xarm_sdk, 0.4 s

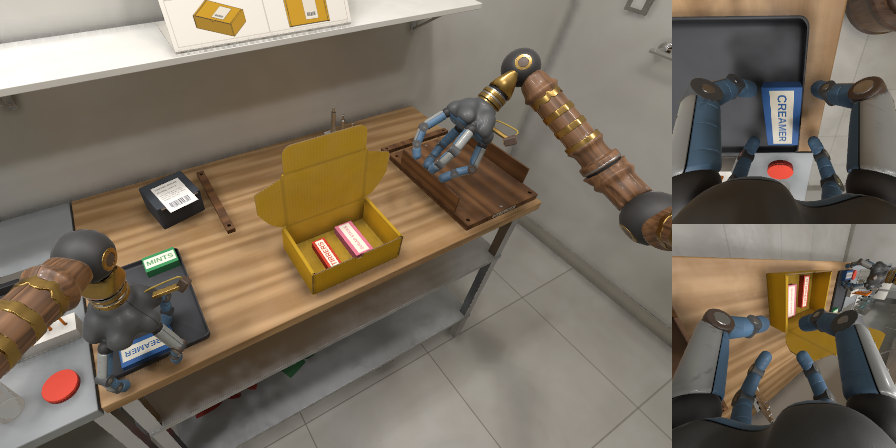R 702 -279 1044, 0 71 -71, 71 50 50, 64, tips 0 -42 179, 42 0 179, 0 42 179, -42 0 178. L 652 440 875, 0 0 -100, -71 -71 0, 117, tips 0 63 179, 63 0 179, 0 -74 180, -73 0 180. Base. Camera 164 308 1607, 60 -36 -72, -49 -87 3
right.set_servo_cartesian([701.8, -278.9, 1043.6, 144.7, -30.1, 144.7])
right.set_gripper_position(278)
right.move_thumb(0.0, -41.6, 178.6)
right.move_index(41.8, -0.1, 178.6)
right.move_middle(0.5, 42.0, 178.7)
right.move_ring(-42.1, 0.1, 178.4)
left.set_servo_cartesian([651.8, 440.1, 874.9, 179.9, 0.1, -44.9])
left.set_gripper_position(511)
left.move_thumb(0.0, 63.0, 179.0)
left.move_index(62.6, 0.1, 179.1)
left.move_middle(-0.1, -74.1, 179.7)
left.move_ring(-73.3, 0.0, 179.7)
base.move(0.0, 0.0, 0.0)

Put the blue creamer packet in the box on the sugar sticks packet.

right.set_servo_cartesian([700.4, -280.4, 1043.8, 144.5, -30.2, 144.8])
right.set_gripper_position(280)
right.move_thumb(0.0, -42.2, 178.5)
right.move_index(41.9, -0.1, 178.6)
right.move_middle(0.4, 42.2, 178.7)
right.move_ring(-42.2, 0.2, 178.4)
left.set_servo_cartesian([651.8, 439.0, 884.7, 179.9, -0.1, -45.0])
left.set_gripper_position(460)
left.move_thumb(0.0, 63.0, 179.1)
left.move_index(62.0, -0.2, 179.2)
left.move_middle(0.0, -62.6, 178.9)
left.move_ring(-62.2, 0.0, 178.6)
base.move(-0.3, -0.2, -0.1)
